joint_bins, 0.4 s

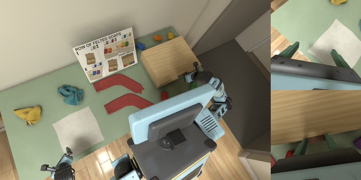R joints 27 66 31 137 71 -100 33, 412 -428 942, 51 -1 -86, -2 -100 0, 60. L joints 143 123 -92 139 -107 88 -136, 307 545 937, 44 25 -86, 50 -86 0, 110. Torso joints 338. Base. Camera 264 180 1868, 22 -23 -95, -48 -87 10

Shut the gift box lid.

129 129 126 127 128 129 128 176 128 128 128 128 128 128 128 255 128 128 128 128
